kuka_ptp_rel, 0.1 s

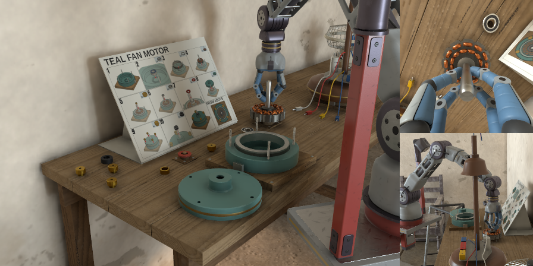R joints -3 40 84 0 55 -65, 952 38 88, 1 0 -100, 36 93 0, 9, tips 18 -12 145, 18 13 146, -18 4 145, -18 -5 145. Torso joints 298. Base. Camera -348 608 530, 90 -23 -38, -26 -97 0

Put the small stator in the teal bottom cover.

PTP_REL {A1 0.01, A2 -0.33, A3 -0.10, A4 0.00, A5 0.41, A6 -0.01}
GRIP(0.0)
